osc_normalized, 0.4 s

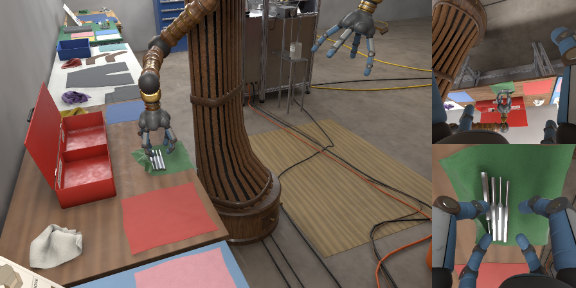R -47 -664 913, 0 0 -100, 100 2 0, 76, tips 0 -48 179, 48 0 179, 0 48 179, -48 0 179. L 561 -262 1241, -29 -18 -94, 94 -22 -25, 195, tips 0 110 179, 146 0 157, 0 -110 179, -146 0 157. Base. Camera 726 -1552 1599, -42 75 -51, 88 47 -3

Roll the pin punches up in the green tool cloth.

[-0.084, 0.006, -0.085, 0.001, 0.000, -0.010, 0.06, 0.000, -0.030, 0.000, 0.035, 0.000, 0.001, 0.000, 0.032, 0.001, -0.036, 0.000, 0.001, 0.000, 0.000, 0.000, 0.000, 0.000, 0.000, -1.00, 0.000, 0.000, 0.000, 0.000, 0.000, 0.000, 0.000, 0.000, 0.000, 0.000, 0.000, 0.000, 0.000, 0.000, 0.000]
